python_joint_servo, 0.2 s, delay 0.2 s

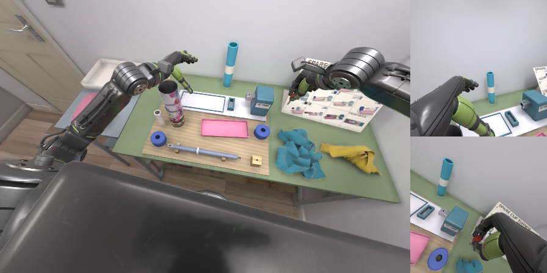R joints 87 52 -89 109 55 -68 66, 534 -199 994, 1 5 -100, 100 -2 1, 7, tips 16 37 123, 24 59 124, 6 60 124, -10 43 56, -22 41 51. L joints 20 46 -18 126 34 -54 58, 509 173 1029, 38 -54 -75, -92 -13 -37, 96, tips 15 12 123, 21 -106 124, 4 -106 125, -13 -107 122, -28 -104 102. Torso joints 449. Base. Head 14 62. Camera 86 16 1399, 46 12 -88, 25 -97 0
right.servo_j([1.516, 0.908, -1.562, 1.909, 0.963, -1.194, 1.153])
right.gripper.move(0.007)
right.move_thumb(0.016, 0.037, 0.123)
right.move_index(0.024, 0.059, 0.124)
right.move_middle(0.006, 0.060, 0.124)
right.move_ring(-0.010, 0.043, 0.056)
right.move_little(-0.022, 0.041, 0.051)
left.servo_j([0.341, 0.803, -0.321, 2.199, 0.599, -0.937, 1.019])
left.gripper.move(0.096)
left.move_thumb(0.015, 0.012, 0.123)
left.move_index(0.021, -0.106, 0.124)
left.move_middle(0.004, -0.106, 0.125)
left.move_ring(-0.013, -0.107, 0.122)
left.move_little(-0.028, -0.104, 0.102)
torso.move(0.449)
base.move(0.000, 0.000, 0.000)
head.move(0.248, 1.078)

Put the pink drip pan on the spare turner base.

right.servo_j([1.516, 0.910, -1.562, 1.911, 0.963, -1.193, 1.153])
right.gripper.move(0.000)
right.move_thumb(0.016, 0.052, 0.117)
right.move_index(0.022, 0.051, 0.121)
right.move_middle(0.005, 0.050, 0.120)
right.move_ring(-0.010, 0.043, 0.055)
right.move_little(-0.021, 0.041, 0.051)
left.servo_j([0.474, 0.552, -0.575, 2.074, 0.399, -1.137, 1.001])
head.move(0.248, 1.076)
